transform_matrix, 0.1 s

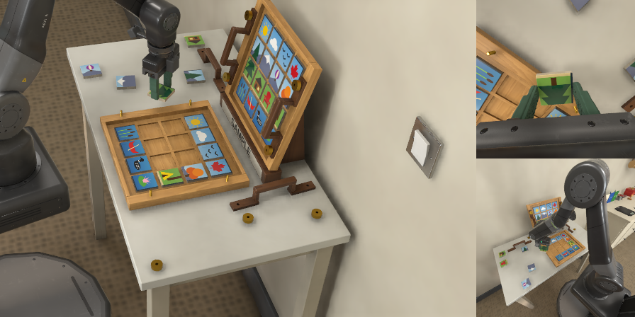R 505 66 898, 2 1 -100, 85 53 2, 53. Base. Camera -175 -1270 2019, 43 60 -67, 85 -52 8
matrix: -0.528 0.849 0.016 0.505 0.849 0.528 0.014 0.066 0.003 0.021 -1.000 0.898; gripper: 0.053
base: 0.000 0.000 0.000

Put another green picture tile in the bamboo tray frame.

matrix: -0.759 0.650 0.027 0.473 0.651 0.759 0.017 0.033 -0.010 0.030 -0.999 0.899; gripper: 0.043
